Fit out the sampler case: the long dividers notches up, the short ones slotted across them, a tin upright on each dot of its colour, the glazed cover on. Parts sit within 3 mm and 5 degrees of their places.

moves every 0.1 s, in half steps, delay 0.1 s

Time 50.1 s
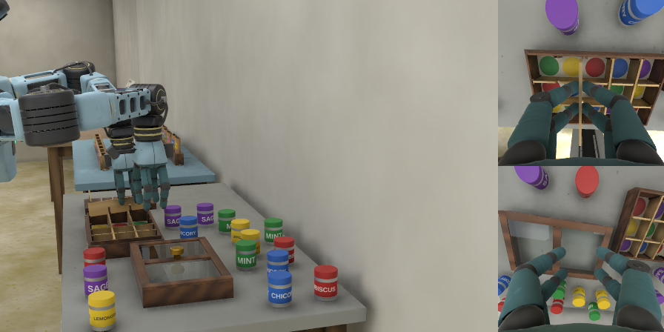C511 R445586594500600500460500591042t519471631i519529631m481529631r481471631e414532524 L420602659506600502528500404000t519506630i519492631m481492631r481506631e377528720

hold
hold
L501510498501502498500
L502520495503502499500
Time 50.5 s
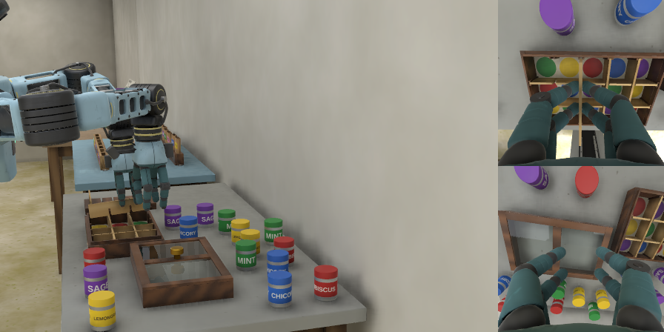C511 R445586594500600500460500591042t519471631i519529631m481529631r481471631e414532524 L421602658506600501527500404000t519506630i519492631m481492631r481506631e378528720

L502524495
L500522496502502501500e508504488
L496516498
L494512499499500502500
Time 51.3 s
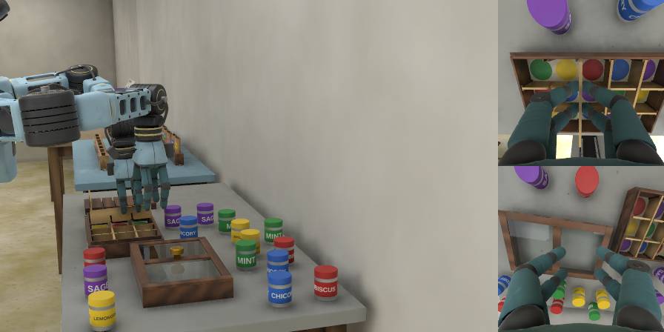C511 R445586594500600500460500591042t519471631i519529631m481529631r481471631e414532524 L422607657504600502526501404000t519506630i519492631m481492631r481506631e379530718

L498538499
L497550501t500486492i500522487
L497560501
L497556501
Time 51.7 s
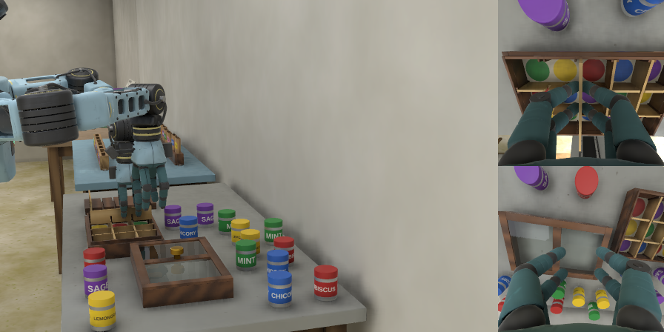C511 R445586594500600500459500591042t519471631i519529631m481529631r481471631e414532524 L422611657500600501526501404000t519506630i519492630m481492631r481506630e380532717

L497544501
hold
hold
hold
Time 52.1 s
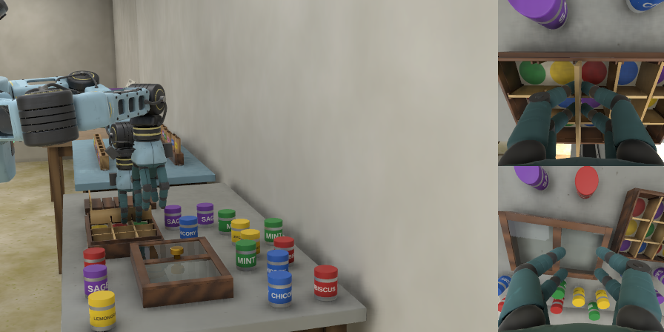C511 R445586594500600500459500591042t519471631i519529631m481529631r481471631e414532524 L422614657500600501526501404000t519505629i519491630m481491631r481505629e381535716

L497514503
L497504503
L497496503
L497490503
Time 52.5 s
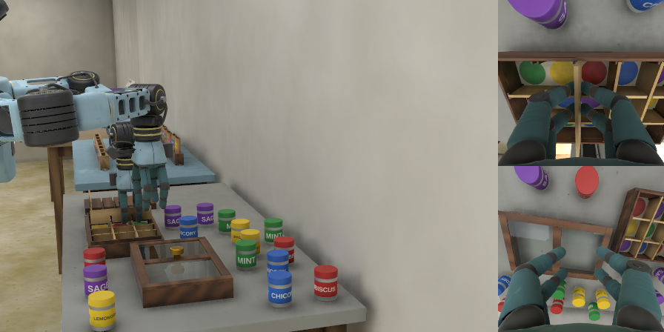C511 R445586594500600500460500591042t519471631i519529631m481529631r481471631e414532524 L422614657500600501526501403000t519505628i519491631m481491631r481505629e381535716

L496488505
L495488506
hold
L496496505
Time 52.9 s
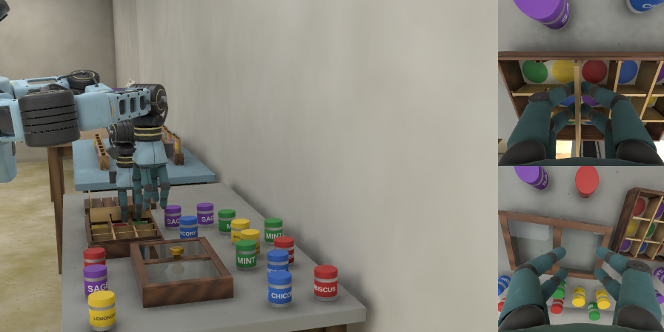C511 R445586594500600500460500591042t519471631i519529631m481529631r481471631e414532524 L421613658500600501526501403000t519505629i519491631m481491631r481505629e380534717

hold
hold
hold
L496494498511498494500
L497488497519496491500
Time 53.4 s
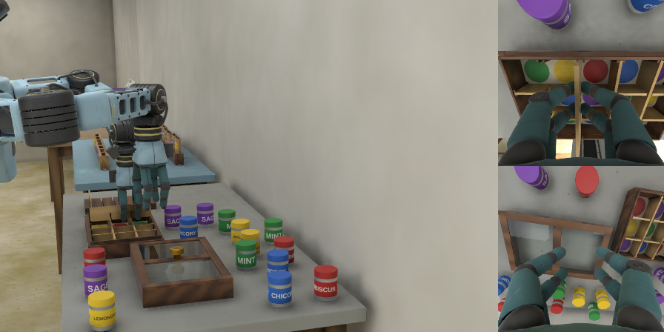C511 R445586594500600500460500591042t519471631i519529631m481529631r481471631e414532524 L421612658500600501526501404000t519505629i519491631m481491631r481505629e380534718

L497488497519498491500
hold
hold
hold
